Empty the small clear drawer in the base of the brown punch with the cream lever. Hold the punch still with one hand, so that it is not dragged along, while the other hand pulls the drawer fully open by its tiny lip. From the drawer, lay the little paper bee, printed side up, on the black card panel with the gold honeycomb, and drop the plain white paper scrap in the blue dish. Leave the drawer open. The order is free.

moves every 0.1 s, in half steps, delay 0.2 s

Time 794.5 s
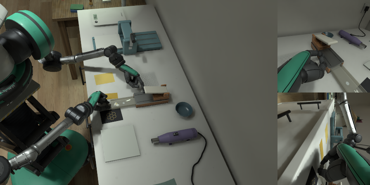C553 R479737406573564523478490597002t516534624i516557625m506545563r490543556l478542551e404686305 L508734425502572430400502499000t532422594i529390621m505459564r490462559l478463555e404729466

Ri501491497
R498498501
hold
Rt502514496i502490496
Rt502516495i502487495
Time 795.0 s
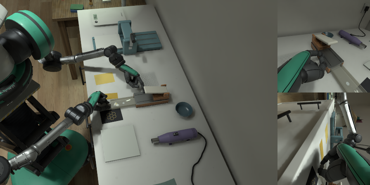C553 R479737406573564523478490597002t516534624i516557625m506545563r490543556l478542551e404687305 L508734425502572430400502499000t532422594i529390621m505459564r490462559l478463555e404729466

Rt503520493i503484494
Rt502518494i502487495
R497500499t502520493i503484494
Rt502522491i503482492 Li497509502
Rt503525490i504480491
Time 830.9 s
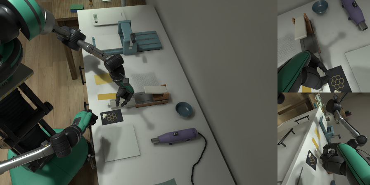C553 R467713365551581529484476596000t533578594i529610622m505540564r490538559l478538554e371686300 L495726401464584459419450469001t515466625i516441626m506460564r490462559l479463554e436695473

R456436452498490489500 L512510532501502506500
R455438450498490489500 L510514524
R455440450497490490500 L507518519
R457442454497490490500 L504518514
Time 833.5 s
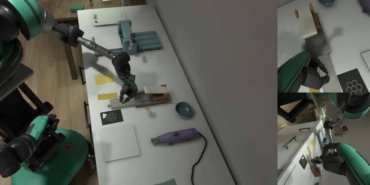C553 R446684342558574533469483594000t533578594i529610622m505540564r490538559l478538554e352674285 L498734410460582459421447471000t515466625i516442625m506460564r490462559l479463554e433694477

L483500491499504505500
L482500490499504505500
L482502490498504504500
L483502491498504504500
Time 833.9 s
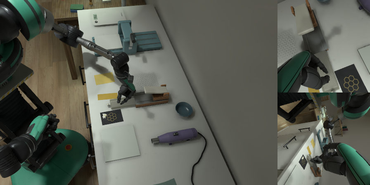C553 R446684342558574533469483594000t533578594i529610622m505540564r490538559l478538554e352674285 L494734408456580459422444474000t515466625i516442625m506460564r490462559l479463554e432695477

L483502491497504506500
L483502491497504506500
L483502491499504505500
L483502491499504505500
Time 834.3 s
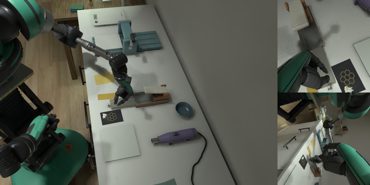C553 R446684342558574533469483594000t533578594i529610622m505540564r490538559l478538554e352674285 L491734406452577459423440477000t515466625i516442625m506460564r490462559l479463554e432695477

L482500490497506506500
L485500490
L491500493499502503500
hold
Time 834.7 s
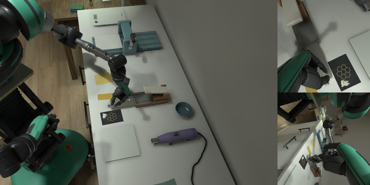C553 R446684342558574533469483594000t533578594i529610622m505540564r490538559l478538554e352674285 L487734404448575459424437481000t515466625i516442625m506460564r490462559l479463554e431696476

hold
hold
hold
hold
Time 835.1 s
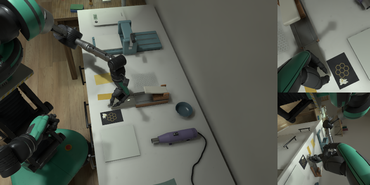C553 R446684342558574533469483594000t533578594i529610622m505540564r490538559l478538554e352674285 L487734404447575459425437481000t515466625i516442625m506460564r490462559l479463554e431696476

hold
L497500499500508500500
L496500498500514500500
L496500498500518500500
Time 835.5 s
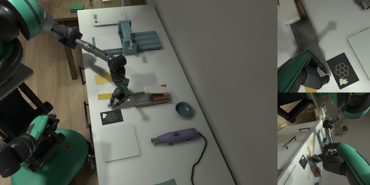C553 R446684342558574533469483594000t533578594i529610622m505540564r490538559l478538554e352674285 L486734404447575460424437483000t515466625i516442625m506460564r490462559l479463554e431696476

L496500498500518500500
L496502498500518500500
L496502498500516500500
hold
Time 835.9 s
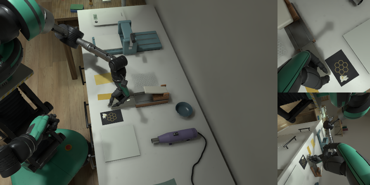C553 R446684342558574533469483594000t533578594i529610622m505540564r490538559l478538554e352674285 L486734404442575468423437493000t515466625i516442625m506460564r490462559l479463554e433695476

L497500499
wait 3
L497502499
hold
hold
L497500499
L496498498
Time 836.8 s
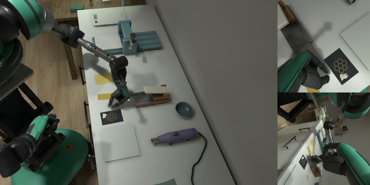C553 R446684342558574533469483594000t533578594i529610622m505540564r490538559l478538554e352674285 L485734404441575470422437496000t515466625i516442625m506460564r490462559l479463554e434694476

L495496499
hold
L497498499
L497498499
L497496499
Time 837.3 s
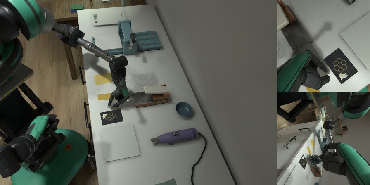C553 R446684342558574533469483594000t533578594i529610622m505540564r490538559l478538554e352674285 L485733404441575470422437496001t515466625i516439626m506460564r490462559l479463554e434694476

hold
hold
L497498499
hold
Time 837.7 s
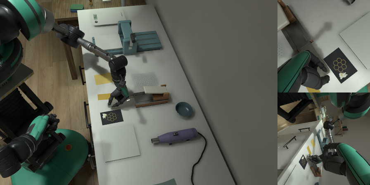C553 R446684342558574533469483594000t533578594i529610622m505540564r490538559l478538554e352674285 L485733404441575470422437496002t515466625i515438626m506460564r490462559l479463554e434694476

hold
hold
L497498499
L497496499
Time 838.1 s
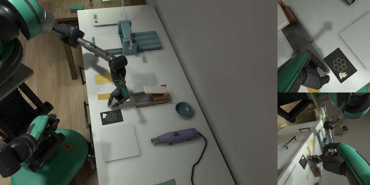C553 R446684342558574533469483594000t533578594i529610622m505540564r490538559l478538554e352674285 L485733404441575470422437496002t515466625i515438626m506460564r490462559l479463554e434694476

hold
L496498500
L495498499
L495498499
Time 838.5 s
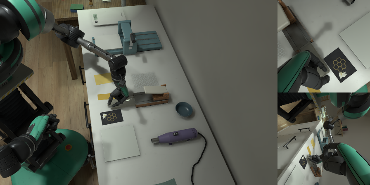C553 R446684342558574533469483594000t533578594i529610622m505540564r490538559l478538554e352674285 L484732404441575470422437496002t515466625i516439626m506460564r490462559l479463554e434694476

L496498498
L497498499
hold
hold
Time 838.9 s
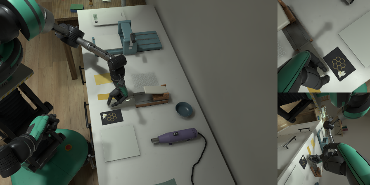C553 R446684342558574533469483594000t533578594i529610622m505540564r490538559l478538554e352674285 L483732403441575470422437496001t515466625i516440626m506460563r490462559l479463554e434694476

L500500500
hold
hold
hold
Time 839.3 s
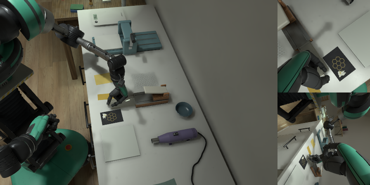C553 R446684342558574533469483594000t533578594i529610622m505540564r490538559l478538554e352674285 L483732403441575470422437496001t515466625i516440626m506460563r490462559l479463554e434694476

L500502500499500498500
L500504500501500495500
L497504499506496487500
L495502499508490479500
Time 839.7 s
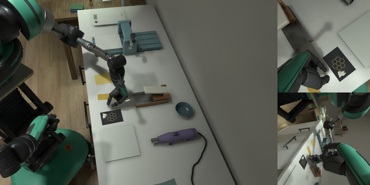C553 R446684342558574533469483594000t533578594i529610622m505540564r490538559l478538554e352674285 L484732403442576470421438495001t515466625i516440626m506460563r490462559l479463554e433694477

L494502497511486471500
L493502495513486467500
L493500495516488468500
L493498495516488468500
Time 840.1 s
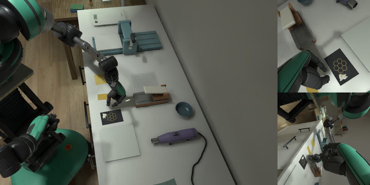C553 R446684342558574533469483594000t533578594i529610622m505540564r490538559l478538554e352674285 L483734403461588472412455484001t515466625i516440626m506460563r490462559l479463554e429695479

L494500497518488467500e497500502
L494502494518488467500
L494500494518488467500
L493502495516488468500
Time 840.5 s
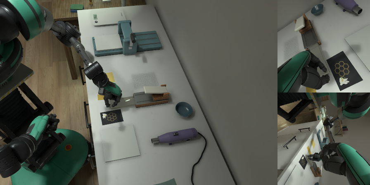C553 R446684342558574533469483594000t533578594i529610622m505540564r490538559l478538554e352674285 L483734402485597482406481471001t515466625i516440626m506460563r490462559l479463554e428695480

L494502494518490467500
L495504496519490468500
L495504496519490468500
L495504496518492471500
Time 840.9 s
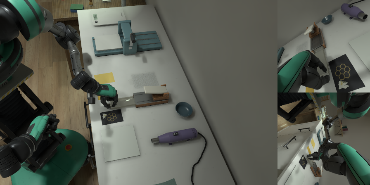C553 R446684342558574533469483594000t533578594i529610622m505540564r490538559l478538554e352674285 L483735402510599495407507463001t515466625i516440626m506460563r490462559l479463554e427697476

L498502497512496481500
hold
hold
L500500500500500500500
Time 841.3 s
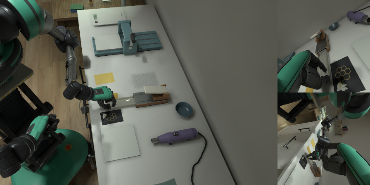C553 R446684342558574533469483594000t533578594i529610622m505540564r490538559l478538554e352674285 L483735402524597504411523461001t515466625i516440626m506460563r490462559l479463554e427699473

hold
hold
L501500502494500513500
L504498502490502527500e508492509
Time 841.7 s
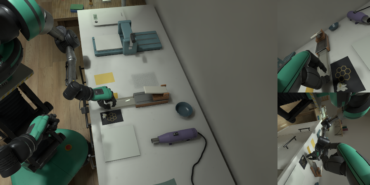C553 R446684342558574533469483594000t533578594i529610622m505540564r490538559l478538554e352674285 L483735402524597504411524461001t515466625i516440626m506460563r490462559l479463554e427699473

L505496504487502533500
L507494505485502534500
L506496503486502536500
L505496504487502533500
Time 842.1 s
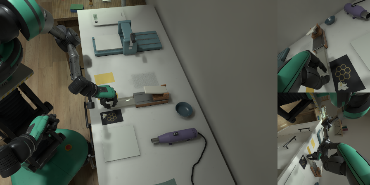C553 R446684342558574533469483594000t533578594i529610622m505540564r490538559l478538554e352674285 L483735402502600495408500461001t515466625i516440626m506460563r490462559l479463554e428698474

L504498502491502519500
L501502502
L497504499506498487500
L495504499513498471500
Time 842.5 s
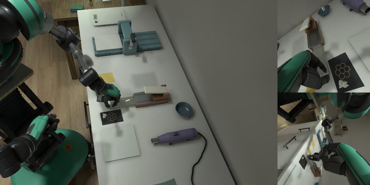C553 R446684342558574533469483594000t533578594i529610622m505540564r490538559l478538554e352674285 L483735402487598488409483463001t515466625i516440626m506460563r490462559l479463554e429698474

L492504498515498466500
L492504498514498464500
L494504497514498464500
L495506496512498470500e501502495
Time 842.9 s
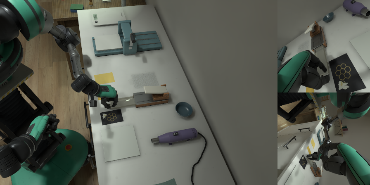C553 R446684342558574533469483594000t533578594i529610622m505540564r490538559l478538554e352674285 L483736402510600498408508461001t515466625i516440626m506460563r490462559l479463554e427699474

L498504497508498482500
hold
hold
hold
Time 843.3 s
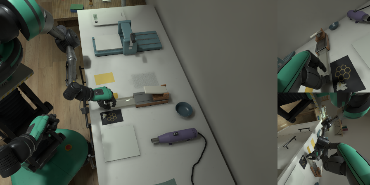C553 R446684342558574533469483594000t533578594i529610622m505540564r490538559l478538554e352674285 L483737402524597504411524461001t515466625i516440626m506460563r490462559l479463554e428699473

hold
Lt500497500i500504500m501497511r500498507l500498505
L498498501t501492498i501508498m501497510r500498506
Lt500497500i500503500m500497509r500498506
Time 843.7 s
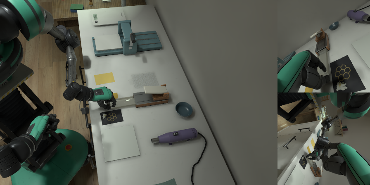C553 R446684342558574533469483594000t533578594i529610622m505540564r490538559l478538554e352674285 L483737402524597504411524461000t515465625i516440626m506460565r490462560l479462555e428699473

Lm500499502r500499501
Lm500499501r500500501
hold
L498500501
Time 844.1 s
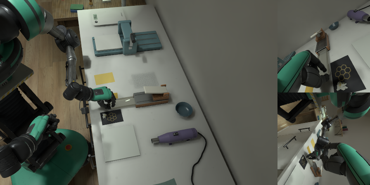C553 R446684342558574533469483594000t533578594i529610622m505540564r490538559l478538554e352674285 L483736402524597504411524461000t515462624i516443626m506457574r491460565l479461559e428699473

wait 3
L497498499
L497498499498500501500
L501496502494502513500i500501499
L504494502488502528500
